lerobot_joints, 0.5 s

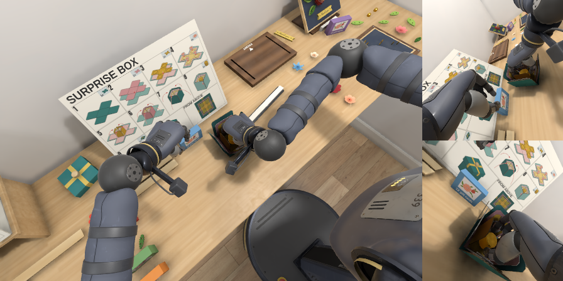R joints 74 4 -98 104 28 -101 96, 469 72 33, 15 -14 -98, 99 4 14, 24, tips 14 20 124, 15 73 126, 7 45 63, -10 43 55, -22 42 51. L joints 60 71 -60 111 108 -49 -34, 498 227 142, 12 -22 -97, -46 86 -24, 5, tips 15 -33 125, 15 -61 126, 6 -44 74, -10 -40 66, -22 -39 59. Torso joints 636. Base. Camera 255 275 653, 36 -20 -91, -60 -80 -6
{"right_j1.pos": 73.7, "right_j2.pos": 3.7, "right_j3.pos": -97.9, "right_j4.pos": 104.5, "right_j5.pos": 28.4, "right_j6.pos": -100.6, "right_j7.pos": 95.5, "right_grip.pos": 25, "right_thumb_x.pos": 14.1, "right_thumb_y.pos": 20.2, "right_thumb_z.pos": 124.1, "right_index_x.pos": 15.4, "right_index_y.pos": 73.1, "right_index_z.pos": 125.7, "right_middle_x.pos": 6.7, "right_middle_y.pos": 45.0, "right_middle_z.pos": 62.7, "right_ring_x.pos": -9.7, "right_ring_y.pos": 43.3, "right_ring_z.pos": 55.4, "right_little_x.pos": -22.0, "right_little_y.pos": 41.9, "right_little_z.pos": 50.8, "left_j1.pos": 59.7, "left_j2.pos": 71.4, "left_j3.pos": -59.5, "left_j4.pos": 110.7, "left_j5.pos": 107.9, "left_j6.pos": -49.5, "left_j7.pos": -34.4, "left_grip.pos": 5, "left_thumb_x.pos": 15.3, "left_thumb_y.pos": -32.9, "left_thumb_z.pos": 124.5, "left_index_x.pos": 15.4, "left_index_y.pos": -61.5, "left_index_z.pos": 125.8, "left_middle_x.pos": 6.4, "left_middle_y.pos": -43.6, "left_middle_z.pos": 74.0, "left_ring_x.pos": -10.0, "left_ring_y.pos": -39.9, "left_ring_z.pos": 65.7, "left_little_x.pos": -21.5, "left_little_y.pos": -39.0, "left_little_z.pos": 59.1, "t1.pos": 636.5, "forward.pos": 0.0, "left.pos": 0.0, "turn_left.pos": 0.0}

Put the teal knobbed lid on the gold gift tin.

{"right_j1.pos": 76.3, "right_j2.pos": 3.7, "right_j3.pos": -93.9, "right_j4.pos": 106.6, "right_j5.pos": 31.6, "right_j6.pos": -103.9, "right_j7.pos": 93.5, "right_grip.pos": 25, "right_thumb_x.pos": 14.2, "right_thumb_y.pos": 19.9, "right_thumb_z.pos": 124.1, "right_index_x.pos": 15.4, "right_index_y.pos": 74.2, "right_index_z.pos": 125.7, "right_middle_x.pos": 6.7, "right_middle_y.pos": 42.7, "right_middle_z.pos": 70.4, "right_ring_x.pos": -9.7, "right_ring_y.pos": 42.0, "right_ring_z.pos": 60.9, "right_little_x.pos": -22.1, "right_little_y.pos": 40.6, "right_little_z.pos": 55.0, "left_j1.pos": 59.7, "left_j2.pos": 71.4, "left_j3.pos": -59.5, "left_j4.pos": 110.7, "left_j5.pos": 108.0, "left_j6.pos": -49.5, "left_j7.pos": -34.4, "left_grip.pos": 5, "left_thumb_x.pos": 15.5, "left_thumb_y.pos": -33.0, "left_thumb_z.pos": 124.5, "left_index_x.pos": 15.3, "left_index_y.pos": -61.1, "left_index_z.pos": 126.2, "left_middle_x.pos": 6.4, "left_middle_y.pos": -43.6, "left_middle_z.pos": 74.0, "left_ring_x.pos": -10.0, "left_ring_y.pos": -39.9, "left_ring_z.pos": 65.8, "left_little_x.pos": -21.5, "left_little_y.pos": -39.0, "left_little_z.pos": 59.3, "t1.pos": 636.4, "forward.pos": 0.0, "left.pos": 0.0, "turn_left.pos": 0.0}
